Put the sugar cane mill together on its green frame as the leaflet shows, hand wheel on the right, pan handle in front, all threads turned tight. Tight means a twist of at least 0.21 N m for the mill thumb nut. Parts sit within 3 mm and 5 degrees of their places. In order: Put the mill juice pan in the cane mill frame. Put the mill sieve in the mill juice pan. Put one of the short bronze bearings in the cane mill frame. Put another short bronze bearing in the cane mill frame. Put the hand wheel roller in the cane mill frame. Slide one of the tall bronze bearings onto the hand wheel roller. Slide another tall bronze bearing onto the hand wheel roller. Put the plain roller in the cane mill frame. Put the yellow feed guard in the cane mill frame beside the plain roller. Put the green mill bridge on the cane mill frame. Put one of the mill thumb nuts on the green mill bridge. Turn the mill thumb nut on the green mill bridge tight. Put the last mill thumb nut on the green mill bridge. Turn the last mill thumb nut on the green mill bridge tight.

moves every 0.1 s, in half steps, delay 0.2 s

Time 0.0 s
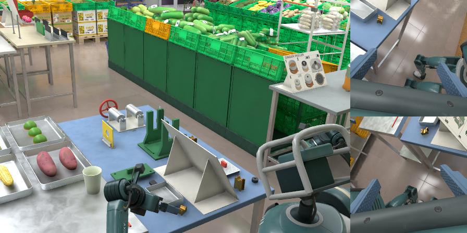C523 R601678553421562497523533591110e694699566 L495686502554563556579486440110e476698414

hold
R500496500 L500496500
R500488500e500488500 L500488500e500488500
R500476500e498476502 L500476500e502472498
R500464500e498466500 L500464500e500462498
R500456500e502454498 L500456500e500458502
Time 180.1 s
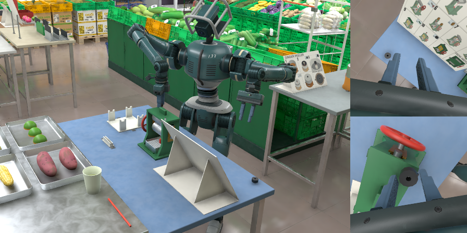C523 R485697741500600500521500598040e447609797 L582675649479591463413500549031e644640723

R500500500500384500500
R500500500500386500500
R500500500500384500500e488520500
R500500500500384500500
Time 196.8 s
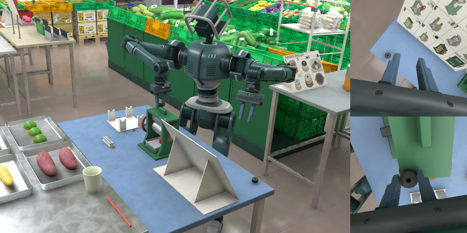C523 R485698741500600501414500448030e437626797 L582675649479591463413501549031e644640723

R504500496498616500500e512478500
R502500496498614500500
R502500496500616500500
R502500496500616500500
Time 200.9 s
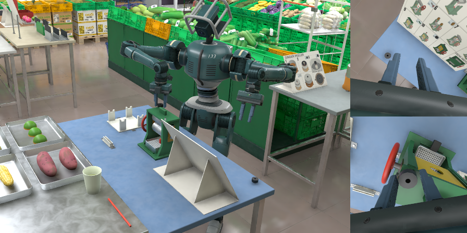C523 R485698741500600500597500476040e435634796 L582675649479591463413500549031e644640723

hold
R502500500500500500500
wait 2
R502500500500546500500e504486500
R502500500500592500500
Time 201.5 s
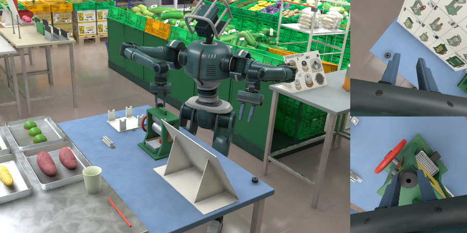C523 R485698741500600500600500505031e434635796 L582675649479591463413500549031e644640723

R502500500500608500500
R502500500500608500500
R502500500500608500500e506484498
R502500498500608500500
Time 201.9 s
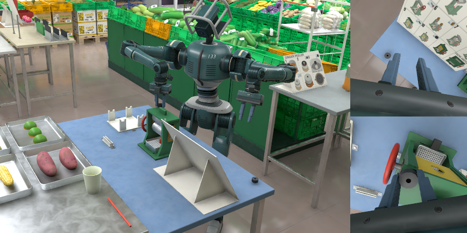C523 R485698741500600500588500452031e435633796 L582675649479591463413500549031e644640723

R502500498500608500500
R502500498500608500500
R502500498500610500500e506484500
R502500498500608500500
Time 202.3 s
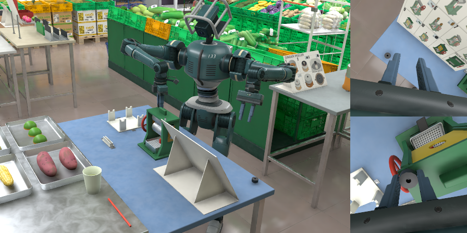C523 R485698741500600500524500403031e436630796 L582675650479591463413501549031e644640723

R502500498500608500500
R504500498500608500500
R504500498500610500500e508480498
R504500498500608500500
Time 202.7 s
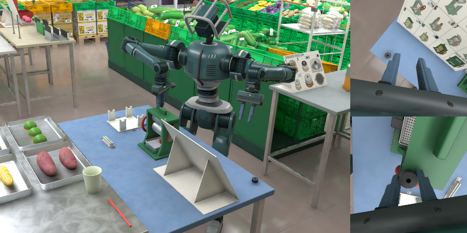C523 R485698741500600500445500416031e437627797 L582675650479591463413500549031e644640723

R502500498500608500500
R502500498500608500500e510480500
R502500498500610500500
R502500498500606500500
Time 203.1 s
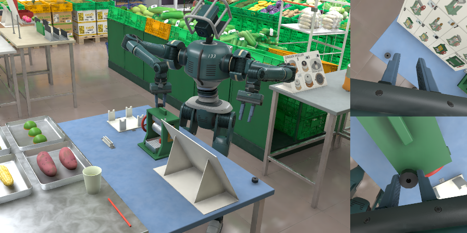C523 R485698741500600501401500484031e438624797 L582675650479591463413501549031e644640723

R502500498500586500500
R502500498500566500500
R502500498500556500500
R502500498500556500500e510484498
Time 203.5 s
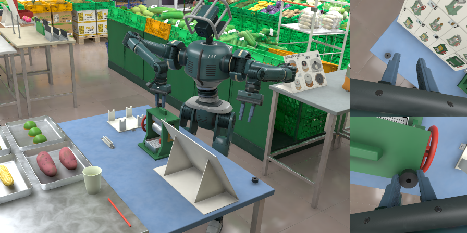C523 R485698741500600501417500556031e440620797 L582675649479591463413500549031e644640723

R502500498500556500500
R502500498500552500500
R502500498500532500500
R502500496500512500500
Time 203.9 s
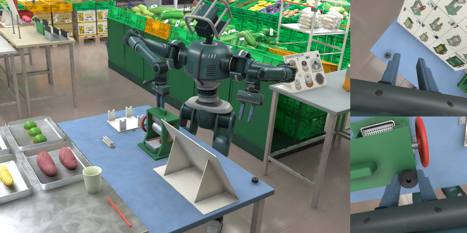C523 R485698741500600501448500585031e441617797 L582675649479591463413501549031e644640723

hold
hold
R502498498498518500500
R502498498498534500500
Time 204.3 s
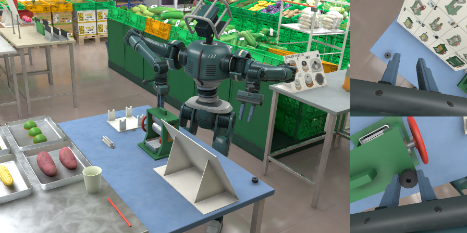C523 R485698741500600501461499592030e442617796 L582675650479591463413501549031e644640723

R502498496500542500500
R502498496500540500500
R502498496498526500500
hold
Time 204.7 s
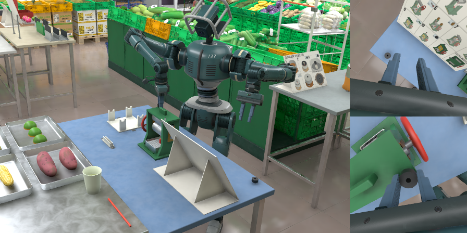C523 R485698741500600501479499598030e443615796 L582675649479591463413501549031e644640723

hold
R500498498500504498510
hold
R500500498
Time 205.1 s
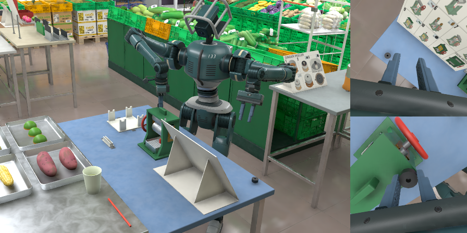C523 R485698741499600501489499599030e443615796 L582675649479591463413501549031e644640723

hold
R500498500
R500484500
R500468500
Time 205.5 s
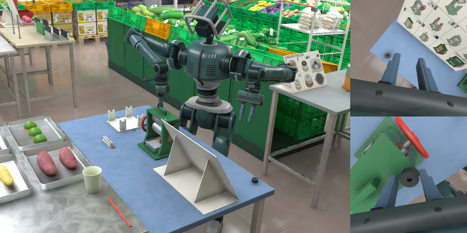C523 R485698741500600501491499600040e443615796 L582675649479591463413500549031e644640723

R500450500
R500444502
R500462500
R500488500
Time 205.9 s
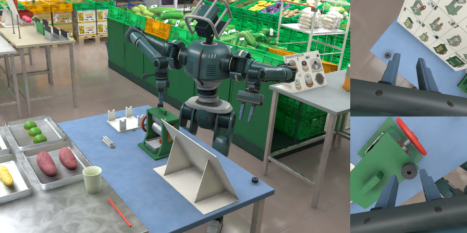C523 R485690741500600500491500600040e443612798 L582675649479591463413500549031e644640723

hold
hold
R465488519 L514546494508510494527
R429476536e466496565 L530594487514520486500
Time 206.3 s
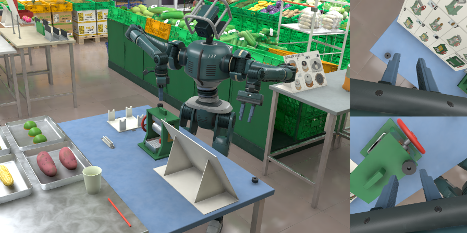C523 R485686741500600501491499600040e443611800 L582675649479591463413500549031e644640723

R417472543 L534610487515524483500
R419470545 L534608487515524483500
R419470545 L536608487517524483500
R423474541 L536608487517524483500
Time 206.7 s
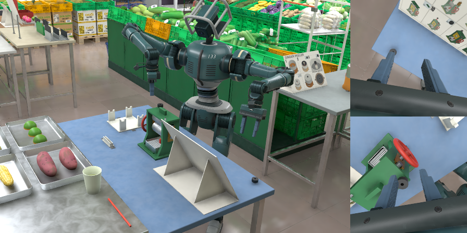C523 R470681748500600500491500600040e437611811 L588694647484596475421503562055e642644721

R451484524 L536608487515524483500
R484494507 L535608485515524483500
L537608485515524483500
L534600487514522486500
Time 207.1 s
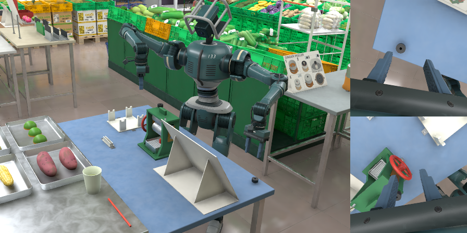C523 R457677754501600500491500600040e431614824 L596718644492599490435502576058e635651717

L518558493508514492500
L506518498
hold
hold
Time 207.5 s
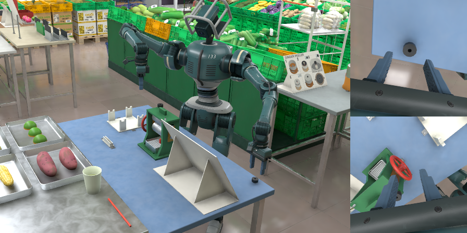C523 R457677754500600500491500600040e431613824 L601735642500600500445500584058e621661712

hold
hold
hold
L500500498
hold
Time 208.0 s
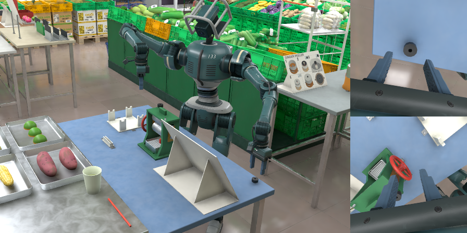C523 R457677754500600500491500600040e431613824 L601735642500600500445500584058e621661712

hold
hold
L498526504
L496552506
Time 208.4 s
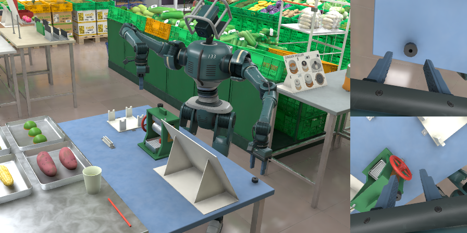C523 R457677754500600500491500600040e431613824 L601735642500600500445500584058e621661712

L496554504
L496544502
L500536500
L500528500
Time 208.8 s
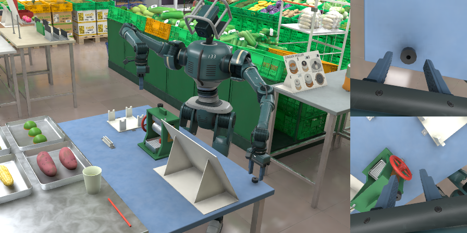C523 R457677754500600501491500600040e431613824 L601745643500600500445500584058e618666712

L500516500
hold
hold
L500500500500500500460
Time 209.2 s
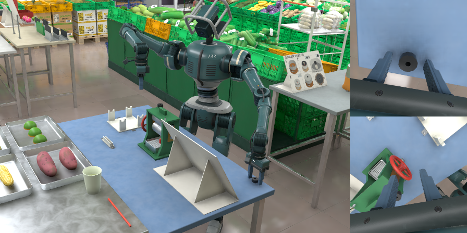C523 R457677754500600500491500600040e431613824 L600750643500600500445500584058e614669712

L500500500500500500460
L500500500500500500460
L500500500500500500460
L500500500500500500464
hold
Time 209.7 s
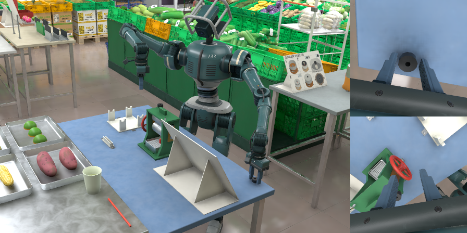C523 R457677754500600500491500600040e431613824 L600750643500600500445500584036e614669712

L500496500
L500476500
L500458500
L500468500
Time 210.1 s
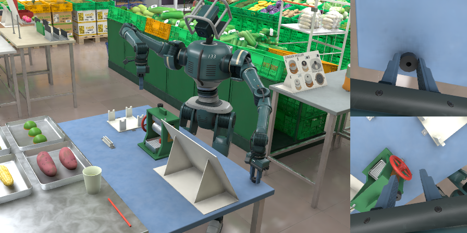C523 R457677754500600500491500600040e431613824 L600749643500600500445500584030e615669712

L502488502
hold
hold
L461482519500478500500e512476498
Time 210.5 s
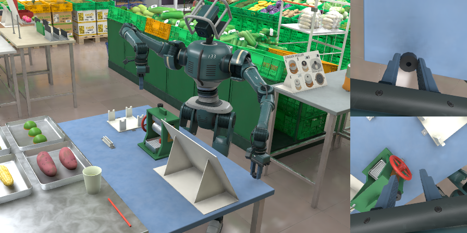C523 R457677754500600500491500600040e431613824 L600743643500600500445500584030e619665712

L421462541500456500500
L408454551500448500500
L408454551502448502500
L410456549502448502500
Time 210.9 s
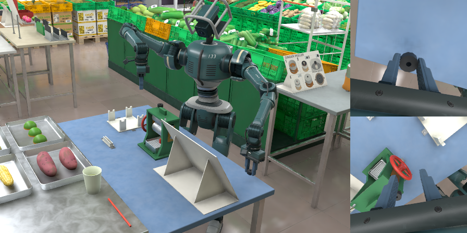C523 R458677754500600501491500600040e431613824 L592739647500600499432501574030e621661712

R500500500 L408456549502448500500
L408456549500448500500
L408456549500448502500
L410456549500448502500
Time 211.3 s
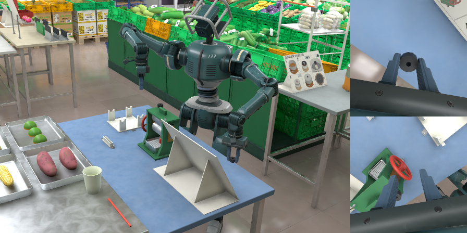C523 R458677754500600501491499600040e431613824 L572730658500600500409500542030e620655711

L410454549502448500500
L410456549502448500500e446474494
L408456549500448502500e446470496
L410456549500448502500
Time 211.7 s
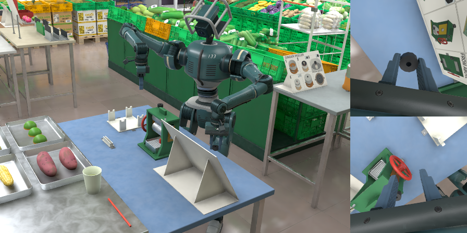C523 R457677754500600501491499600040e431613824 L552720668500600500400500504030e613651710

L410456551502448500500
L410456549502448500500
L408456549500448502500
L410456549500448502500
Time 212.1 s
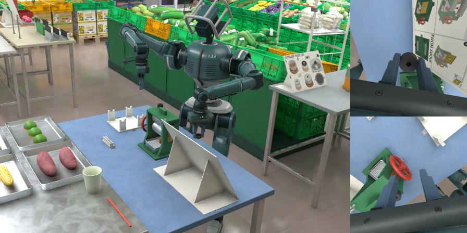C523 R457677754500600501491500600040e431613824 L531710679500600500406500465030e599645709

L410456549500448500500
L410456549500448500500
L410456549500450502500
L410456549500450502500
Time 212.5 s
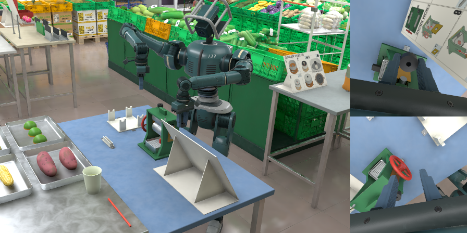C523 R457677754500600501491500600040e431613824 L511700689500600500428500431030e582640711

L418460547500452500500
L449474530500470500500
hold
hold
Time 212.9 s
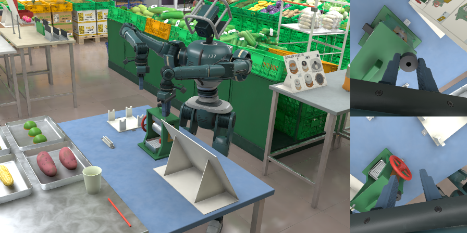C523 R457677754500600501491499600040e431613824 L491690699500600500459500409030e563636719

L502502498
L502502500500500500500
L514510496502500500500
L526520489
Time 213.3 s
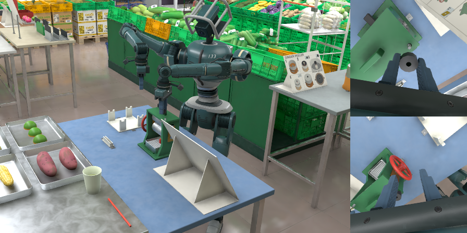C523 R458677754500600501491499600040e431613824 L489689700500600500463500407030e561636720

L520524491
L506522498
L500516500
L500512500
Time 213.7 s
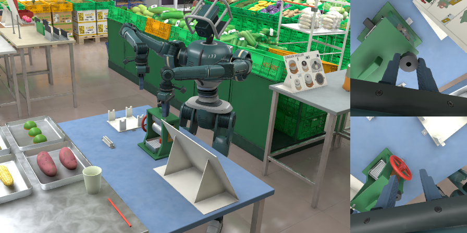C523 R458677754500600501491499600040e431613824 L492693699500600501463500407030e565637718

L502510500
L500512500
hold
hold
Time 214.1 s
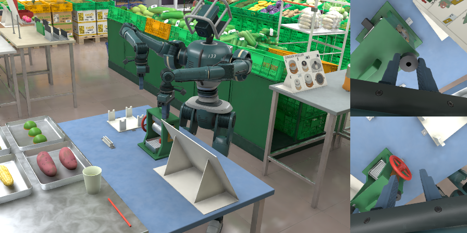C523 R458677754500600500491500600040e431613824 L492695699499600500463500407030e566638717

L502510500
L500508500
hold
L500508502
L498508500
hold
